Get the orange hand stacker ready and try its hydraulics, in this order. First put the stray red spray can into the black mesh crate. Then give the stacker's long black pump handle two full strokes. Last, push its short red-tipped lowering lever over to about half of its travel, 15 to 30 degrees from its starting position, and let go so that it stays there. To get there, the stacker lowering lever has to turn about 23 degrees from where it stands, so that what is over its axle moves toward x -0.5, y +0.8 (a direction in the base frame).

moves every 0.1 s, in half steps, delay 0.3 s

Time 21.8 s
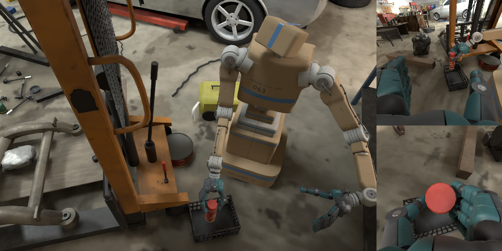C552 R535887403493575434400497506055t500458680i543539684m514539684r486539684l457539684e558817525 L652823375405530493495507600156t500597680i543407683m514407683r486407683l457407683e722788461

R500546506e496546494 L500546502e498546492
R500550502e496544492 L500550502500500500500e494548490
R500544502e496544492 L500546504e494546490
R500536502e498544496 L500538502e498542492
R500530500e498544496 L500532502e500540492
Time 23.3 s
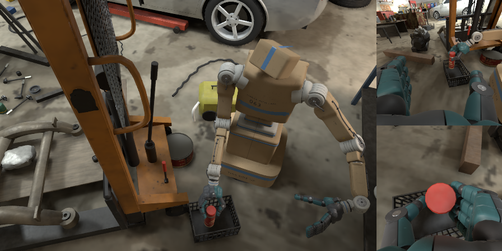C552 R536910403493575434400497506055t500458680i543539684m514539684r486539684l457539684e558843526 L652846375405531494495507600156t500597680i543407683m514407683r486407683l457407683e727810460

R500536502
R500552502
R500554500
R500554502
R500546502
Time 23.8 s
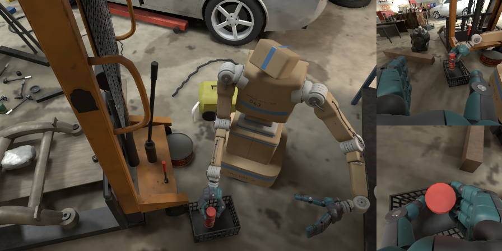C552 R536917403494575434400497506055t500458680i543539684m514539684r486539684l457539684e558842524 L652846375405531494495506600156t500597680i543407683m514407683r486407683l457407683e727810460

R502540504
R502530502
R500522502
R500516502
R500514504
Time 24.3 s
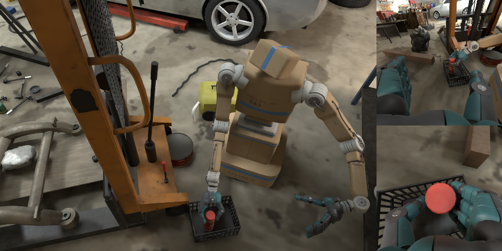C552 R535931403493575434400497507055t500458680i543539684m514539684r486539684l457539684e555841518 L652846375405531494495506600156t500597680i543407683m514407683r486407683l457407683e727810460

R500510502
hold
hold
hold
hold
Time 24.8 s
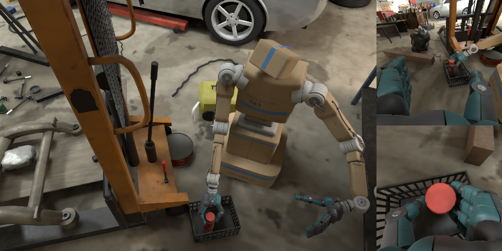C552 R535936403493575434400497507055t500458680i543539684m514539684r486539684l457539684e553839514 L652846375405531494495506600156t500597680i543407683m514407683r486407683l457407683e727810460

hold
R502494502
hold
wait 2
R500496500t500510499i500495499m500495499r500495499l500495499
Rt500501500i500499500m500499500r500499500l500499500
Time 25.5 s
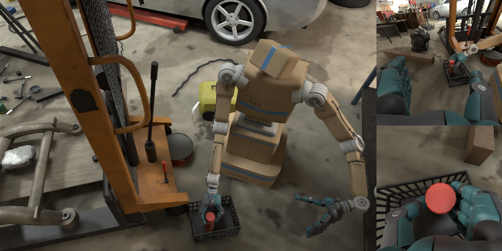C552 R536936403493575434400497507055t500458680i543539684m514539684r486539684l457539684e553839514 L652846375405531494495506600156t500597680i543407683m514407683r486407683l457407683e727810460

Rt500499500i500501500m500501500r500501500l500501500
R500494502t500499500i500502500m500502500r500502500l500502500
Rt500499500i500503500m500503500r500503500l500503500
Rt500498500i500503500m500503500r500503500l500503500
Rt500491500i500508500m500509500r500509500l500508500
Rt500486500i500511500m500514500r500511500l500511500
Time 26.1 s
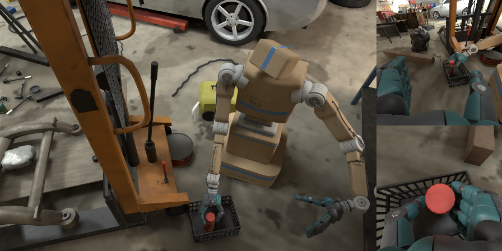C552 R536936403493575434400497507059t500456680i543540684m514540684r486540684l457540684e553839513 L652846375405531494495506600156t500597680i543407683m514407683r486407683l457407683e727810460

Rt500489500m500510500
Rt500494500
Rm500502500
Rt500499500
R500488502
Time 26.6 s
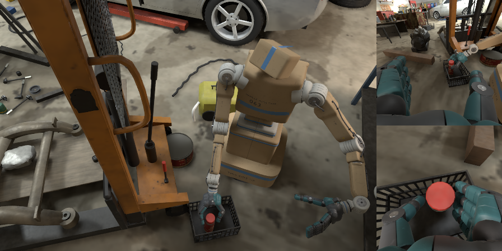C552 R536936403493575434400497507079t500447680i543551684m514551684r486551684l457551684e553839513 L652846375405531494495506600156t500597680i543407683m514407683r486407683l457407683e727810460

R500474502
R500456500
R500438500
R498424502
R498416502
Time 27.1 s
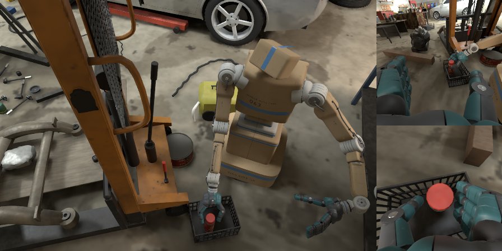C552 R536933403493575434400497507082t500445680i543553684m514553684r486553684l457553684e554840515 L652846375405531494495506600156t500597680i543407683m514407683r486407683l457407683e727810460

R498418500
R498428500
R500450502
R500476500
hold
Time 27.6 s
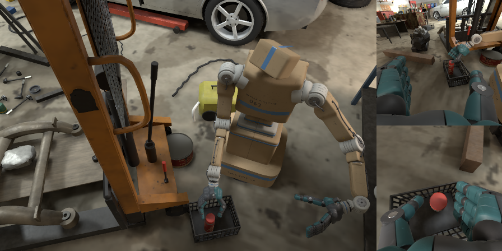C552 R536913403493575434400497507082t500445680i543553684m514553684r486553684l457553684e558842525 L652846375405530494495506600156t500597680i543407683m514407683r486407683l457407683e727810460

hold
hold
R500494500 L500494502498500500500
R500486500e496490492 L500486502e490498496
R500476500e496478492 L500476502e488488496
R500468498e496468492 L498466502e486480494
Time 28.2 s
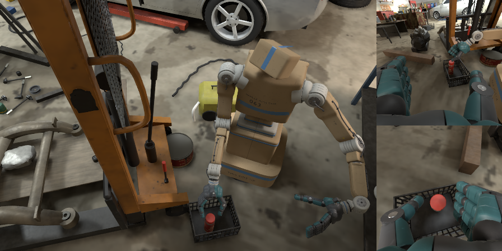C552 R536909403494575434400497506082t500445680i543553684m514553684r486553684l457553684e559843526 L652846375405531494495506600156t500597680i543407683m514407683r486407683l457407683e727810460

R500464500e496462492 L498462502e484474494
R500456500e498456492 L500456500e484468496
R500448500e498454494 L500448502498500500500e486464496
R500446502500500500500e498454494 L500444502e488462496
R500452502e498454494 L500450502e486464496
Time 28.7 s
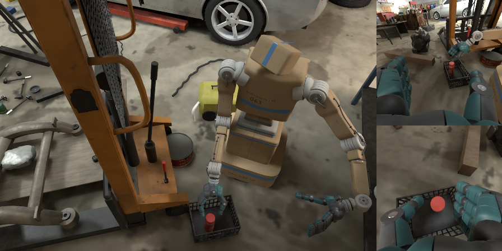C552 R535902402494575434400497506082t500445680i543553684m514553684r486553684l457553684e559837525 L652840374405530493495507600156t500597680i543407683m514407683r486407683l457407683e726805460

R500458502e496454492 L498456502e484466494
R500460502e496454492 L498458502e482466494
R500456500e496452492 L500454502e484464494
R500454502e496452492 L500454502e484462494
R500454502e496452494 L500454504e484462494
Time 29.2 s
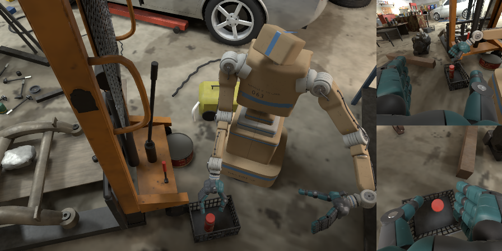C552 R535890402493575434400497506082t500445680i543553684m514553684r486553684l457553684e559825525 L652827374405530493495508600156t500597680i543407683m514407683r486407683l457407683e725794461

R500456502e496452492 L498456504500500500500e484462494
R500456500e496452492 L500456502e484462494
R500458502e496454492 L500456502e484462492
R500458502e496454492 L498456502e484462492
R500460502e496454492 L498458504e484462492
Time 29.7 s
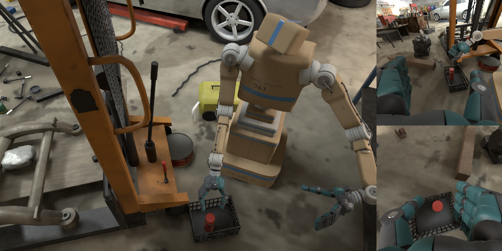C552 R535878402493575434400497506082t500445680i543553684m514553684r486553684l457553684e559812525 L652816374405530493495508600156t500597680i543407683m514407683r486407683l457407683e723783461

R500458502e496452492 L500458502e484462492
R500456502e496452492 L500456502e486460492
R500456502e496452492 L498456504e486460492
R500456502e496452492 L498456504e486460492
R500458502e496452492 L500458502e484458492
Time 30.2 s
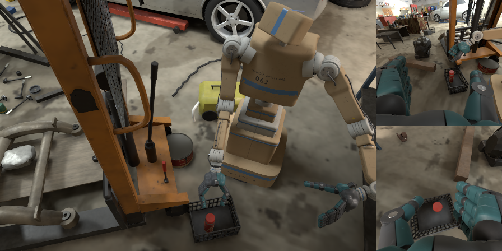C552 R536867402493575434400497506082t500445680i543553684m514553684r486553684l457553684e559800525 L652805374405530493495508600156t500597680i543407683m514407683r486407683l457407683e721773461

R500458502e496452492 L500456502e484458490
R500458504e496452492 L500456502e486458492
R500458504e496452492 L498456504e486458492
R500458502e496452490 L498454504e486456492
R500456502e494452490 L498454504e486456490
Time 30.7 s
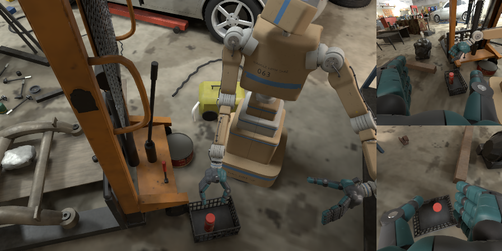C552 R536856402493575434400497506082t500445680i543553684m514553684r486553684l457553684e559788525 L652794374405530493495508600156t500597680i543407683m514407683r486407683l457407683e720762461

R500456502e496452490 L500454502e486456490
R500458504e496452490 L500456502e486456490
R500458504e496452490 L500456504e486456490
R500458502e494450490 L498458504502500498500e484456490
R500466502e494450486 L498466502e482458488
